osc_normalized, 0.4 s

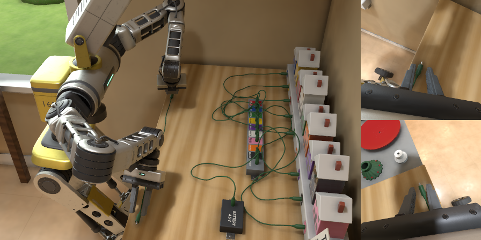R 266 -337 36, -10 -61 -79, -99 17 0, 25. L 264 282 36, -10 56 -82, 98 19 0, 25. Base. Camera 509 -1078 951, -12 78 -61, 99 14 -2

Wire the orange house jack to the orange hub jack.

[0.003, 0.003, -0.117, 0.001, 0.002, -0.014, 0.55, -0.006, -0.006, -0.117, 0.001, 0.000, -0.008, 0.55, 0.000, 0.000, 0.000]
